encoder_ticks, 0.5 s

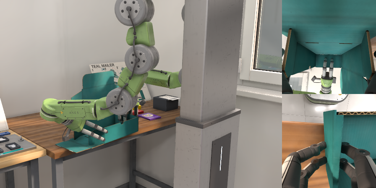R joints -7 -34 61 65 46 -106 -53, 417 -102 831, 7 22 -97, -6 97 22, 5, tips 18 -11 143, 18 10 142, -18 10 142, -18 -10 143. L joints 24 -10 24 71 100 -132 -149, 404 133 841, 4 -83 -56, 100 5 0, 126, tips 18 94 133, 18 -94 135, -18 -85 139, -18 84 139. Torso joints 785. Base. Camera -719 1044 1324, 66 -73 -21, -74 -67 2
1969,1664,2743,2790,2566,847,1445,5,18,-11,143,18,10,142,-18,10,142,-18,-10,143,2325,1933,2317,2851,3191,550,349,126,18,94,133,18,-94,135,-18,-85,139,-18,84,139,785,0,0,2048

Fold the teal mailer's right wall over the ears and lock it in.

1954,1670,2738,2783,2531,848,1462,0,18,-1,138,18,-3,136,-18,-6,135,-18,10,133,2325,1934,2317,2850,3193,549,349,126,18,91,135,18,-90,136,-18,-79,142,-18,78,142,784,0,0,2048
